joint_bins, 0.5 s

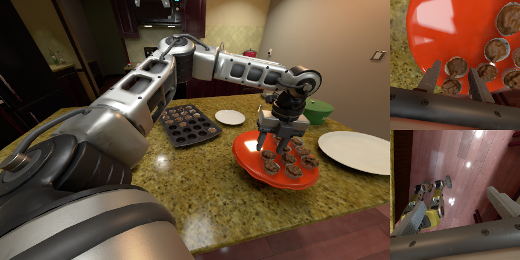R joints 10 136 15 98 141 -104 17, 300 -356 396, 0 0 -100, 0 -100 0, 110. L joints 112 32 -111 91 -72 81 90, 480 144 148, 0 1 -100, 58 -81 0, 50. Torso joints 464. Base. Head 49 35. Camera 97 66 440, 53 62 -58, 76 -65 0

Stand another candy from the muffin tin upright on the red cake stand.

128 128 128 128 128 128 128 255 143 177 122 135 125 146 88 115 129 128 128 128 128 128
